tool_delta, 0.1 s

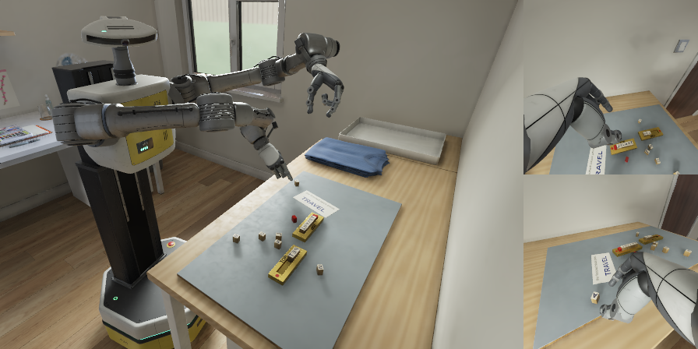R 117 558 983, 56 82 12, 20 0 -98, 26, tips 14 21 134, 17 80 135, 7 47 80, -11 44 71. L 178 247 822, -31 81 -50, -85 0 52, 26, tips 14 -21 134, 16 -80 136, 7 -47 80, -11 -43 71. Base. Camera 622, 1 50 87, 100 -2 0

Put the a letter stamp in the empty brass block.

R499502500500500500501t500500500i500500500m500500500r500500500 L501499501500500500500t500499500i500500500m500500500r500500500 B500500500
